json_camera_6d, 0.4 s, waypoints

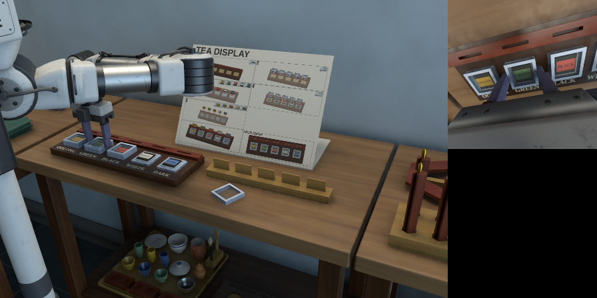R -358 -23 1234, 4 89 46, 88 18 -44, 57. Base. Camera 1377, -4 -89 -46
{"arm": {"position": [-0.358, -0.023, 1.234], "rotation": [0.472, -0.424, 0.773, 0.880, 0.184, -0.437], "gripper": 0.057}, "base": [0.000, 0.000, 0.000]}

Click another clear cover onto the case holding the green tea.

{"arm": {"position": [-0.357, -0.012, 1.239], "rotation": [0.472, -0.424, 0.773, 0.880, 0.185, -0.437], "gripper": 0.045}, "base": [0.000, 0.000, 0.000]}
